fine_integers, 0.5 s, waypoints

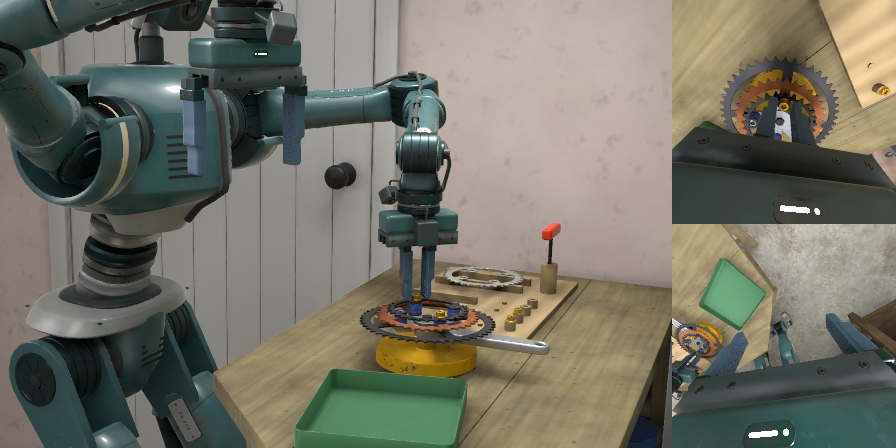R 436 -400 1206, 0 1 -100, -39 -92 0, 110. L 449 80 951, 0 1 -100, 76 65 0, 20. Base. Camera 945 -1261 1339, -42 89 -20, 90 43 1
43572,-39998,120562,-30746,6181,89,11000,44871,7974,95085,-13080,-28550,-89,1953,0,0,0

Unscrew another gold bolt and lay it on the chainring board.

43577,-39997,120566,-30747,6180,88,11000,44874,7963,95083,-12873,-28640,-82,824,3,-2,-1
